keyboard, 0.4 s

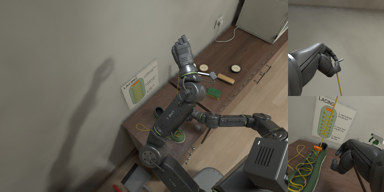R 135 1137 493, -51 86 6, -45 -32 83, 5, tips 14 27 90, 15 52 92, 6 36 63, -8 34 56, -18 32 50. L 95 518 525, 2 29 96, 29 91 -28, 0, tips 15 -32 91, 16 -43 92, 6 -37 55, -8 -35 48, -18 -35 44. Base. Camera 1295, -9 86 50, 99 10 0

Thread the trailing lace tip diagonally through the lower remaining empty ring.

L> a1 r31 s2 i1 q1
